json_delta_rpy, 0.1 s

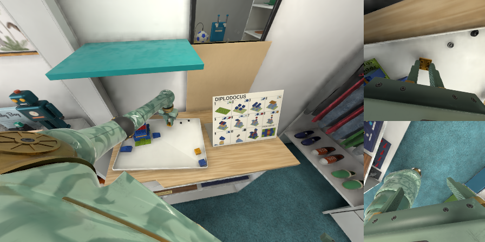R 247 -329 -5, 0 0 -100, 0 -100 0, 110. L 533 389 49, 1 0 -100, 20 -98 0, 24. Base. Head 31 47. Camera 112 41 647, 58 35 -73, 51 -86 0

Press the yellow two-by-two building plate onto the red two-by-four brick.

{"left": {"position": {"x": -17.3, "y": 13.7, "z": 10.4}, "rotation": {"roll": 0.0, "pitch": 0.1, "yaw": 3.7}, "grip": 0.00}}
